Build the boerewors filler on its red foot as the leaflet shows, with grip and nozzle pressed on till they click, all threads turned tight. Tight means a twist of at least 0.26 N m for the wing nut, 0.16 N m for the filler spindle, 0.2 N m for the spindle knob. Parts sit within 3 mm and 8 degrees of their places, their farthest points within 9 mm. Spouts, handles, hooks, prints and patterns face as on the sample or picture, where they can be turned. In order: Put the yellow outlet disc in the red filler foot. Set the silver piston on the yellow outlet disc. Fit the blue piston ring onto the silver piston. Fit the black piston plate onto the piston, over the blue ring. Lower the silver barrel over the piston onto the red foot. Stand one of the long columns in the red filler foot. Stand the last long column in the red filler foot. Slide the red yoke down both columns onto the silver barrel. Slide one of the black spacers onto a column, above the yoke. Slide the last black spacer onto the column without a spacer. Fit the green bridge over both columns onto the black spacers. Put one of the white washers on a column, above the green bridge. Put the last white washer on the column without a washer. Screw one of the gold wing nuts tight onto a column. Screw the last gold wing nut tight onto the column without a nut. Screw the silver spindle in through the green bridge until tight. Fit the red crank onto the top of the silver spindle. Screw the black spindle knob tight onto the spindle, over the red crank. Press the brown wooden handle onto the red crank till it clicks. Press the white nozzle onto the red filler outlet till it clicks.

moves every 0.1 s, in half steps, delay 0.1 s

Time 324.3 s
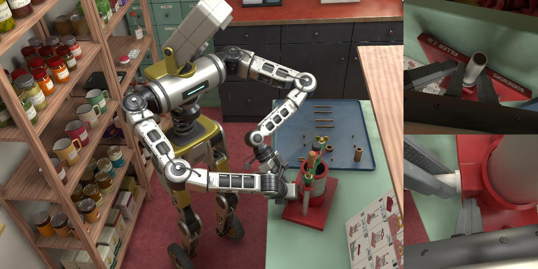C541 R550784479543581540589469467000e456727462 L547784489548573451541530586021e573722561

R476548504 L542492487515494485500
L542492487510494487500
hold
hold
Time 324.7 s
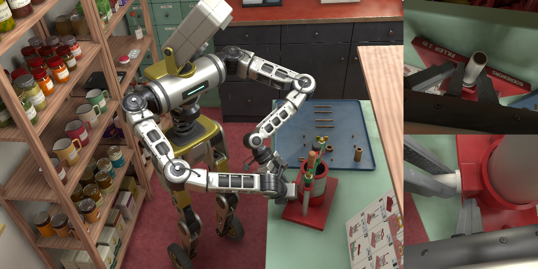C541 R550784479544581539589468467000e456728462 L547784490551576459542520589021e571721557

R477550503 L534494488495496493500
R481550501 L527494491494496496500
R484548498 L519496494492498497500
R488544496498500512500 L511498495491498499500
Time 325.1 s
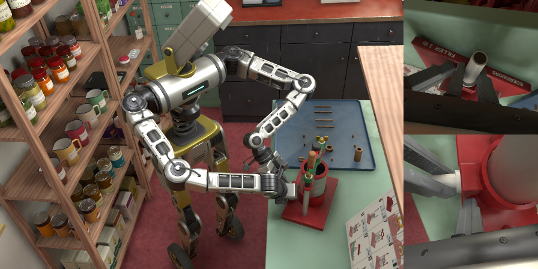C541 R550784479543581540589469466000e456728462 L547784489550576458542521588021e571721558

R490534498499500509500 L506500498
R492526497499500507500 L500500500497500499500
R495524498
R495522498 L501500502
